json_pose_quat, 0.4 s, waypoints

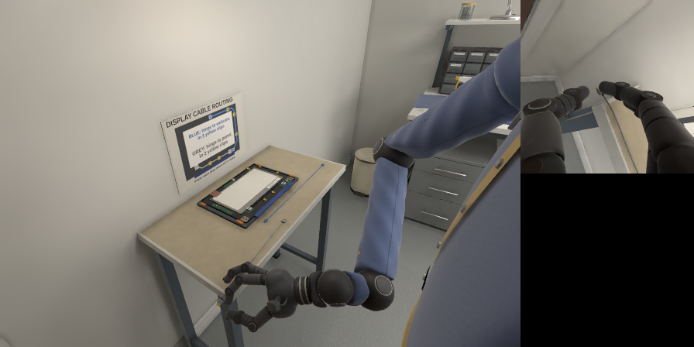R 531 105 846, 78 54 -32, 55 -35 76, 38, tips 0 -42 177, 15 -4 167, -15 40 178. Base. Camera 164 330 1468, 61 -59 -52, -72 -70 -5
{"arm": {"position": [0.531, 0.105, 0.846], "rotation": [0.093, 0.587, 0.563, 0.574], "gripper": 0.038, "thumb": [0.000, -0.042, 0.177], "index": [0.015, -0.004, 0.167], "middle": [-0.015, 0.040, 0.178]}, "base": [0.000, 0.000, 0.000]}

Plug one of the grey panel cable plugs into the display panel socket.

{"arm": {"position": [0.568, 0.109, 0.827], "rotation": [0.100, 0.570, 0.585, 0.569], "index": [0.015, -0.004, 0.168]}}
